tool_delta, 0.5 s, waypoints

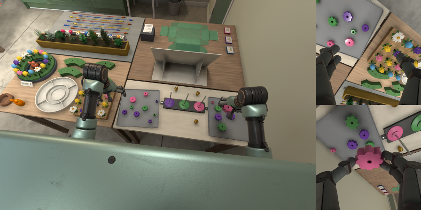R 373 643 298, 16 95 26, -85 0 53, 48, tips 0 -33 145, 12 34 147, -12 31 146. L -254 642 363, -5 99 11, -94 -1 -34, 112, tips 0 65 145, 12 -64 147, -12 -64 147. Base. Camera 873, -1 90 44, 100 1 0

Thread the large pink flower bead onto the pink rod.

R501503497501500501485t500511498i500490498m500494499 L499504500501500500499t500500500i500499500m500499500 B481583581
